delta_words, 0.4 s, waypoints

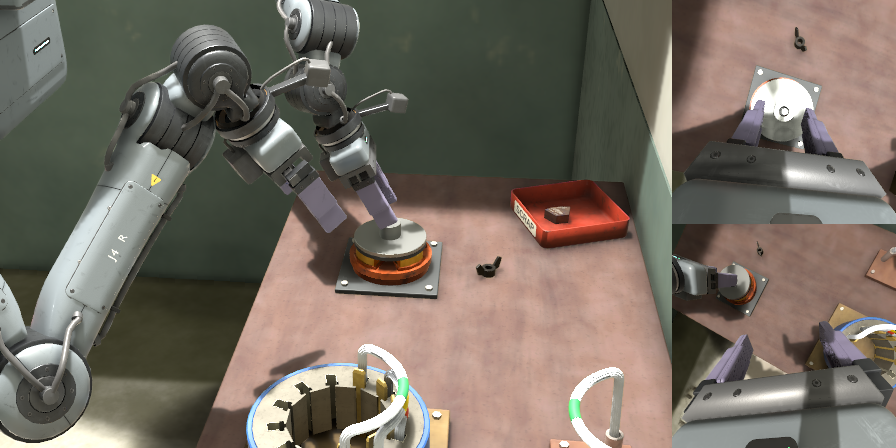R -47 493 918, 43 87 25, 48 1 -88, 94. L 49 634 1144, 45 89 -2, -4 -1 -100, 53. Base. Camera 740, -2 50 87, 100 3 0

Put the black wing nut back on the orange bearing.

R right 0 tipaway 0 L right 70 up 9 near 9 tipnear 1 ccw 14 tipleft 10 close 13 B500500500
